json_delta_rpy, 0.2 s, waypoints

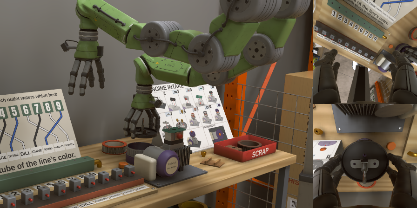R 595 -281 117, 0 0 -100, 34 94 0, 105, tips 19 -61 148, 18 60 147, -18 60 148, -18 -60 148. L 629 50 329, 0 0 -100, 14 -99 0, 126, tips 18 74 147, 18 -74 147, -18 -74 147, -18 74 147. Base. Camera -260 1416 635, 42 -88 -21, -90 -44 5

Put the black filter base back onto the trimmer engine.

{"right": {"position": {"x": -16.0, "y": 5.8, "z": 52.0}, "rotation": {"roll": 0.0, "pitch": 0.3, "yaw": 0.0}, "grip": 0.71, "thumb": {"thumb_x": -0.4, "thumb_y": 15.5, "thumb_z": 1.6}, "index": {"index_x": 0.0, "index_y": -25.4, "index_z": 1.6}, "middle": {"middle_x": 0.0, "middle_y": -24.2, "middle_z": 1.7}, "ring": {"ring_x": 0.0, "ring_y": 26.9, "ring_z": 1.6}}, "left": {"position": {"x": -0.5, "y": 0.3, "z": 0.1}, "rotation": {"roll": 0.0, "pitch": -0.1, "yaw": 0.0}}}
